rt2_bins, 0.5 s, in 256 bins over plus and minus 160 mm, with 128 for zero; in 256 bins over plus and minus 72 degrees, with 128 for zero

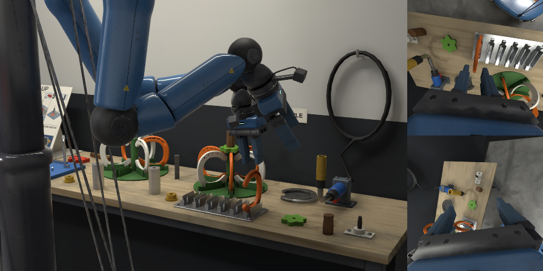R 419 -302 270, 55 -14 -83, -68 -66 -34, 94. L 491 -97 157, 16 -7 -99, -28 95 -11, 28. Base. Camera -567 -1189 544, 62 76 -21, 77 -63 -1

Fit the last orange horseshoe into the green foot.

0 128 128 128 128 128 128 0 125 123 123 134 142 133 178 128 128 128
